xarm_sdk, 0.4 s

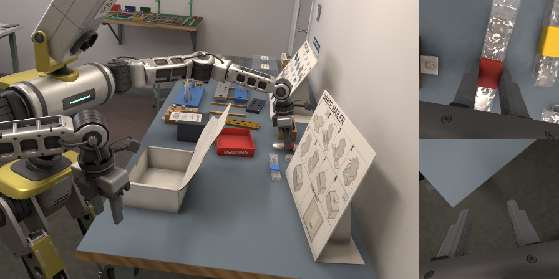R 409 -225 139, 0 18 -98, 100 -3 0, 44. L 535 575 26, 23 7 -97, 30 -96 0, 25. Base. Camera 936 -789 677, -42 80 -43, 87 49 7
right.set_servo_cartesian([408.6, -225.2, 138.5, -179.9, -10.2, 88.0])
right.set_gripper_position(341)
left.set_servo_cartesian([535.1, 574.9, 25.9, 179.9, -14.0, 17.2])
left.set_gripper_position(195)
base.move(0.0, 0.0, 0.0)

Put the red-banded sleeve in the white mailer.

right.set_servo_cartesian([408.1, -225.6, 138.7, -179.9, -10.2, 88.0])
left.set_servo_cartesian([498.1, 551.5, 93.2, 179.9, -14.2, 6.3])
left.set_gripper_position(149)
base.move(-0.2, -0.1, 0.0)
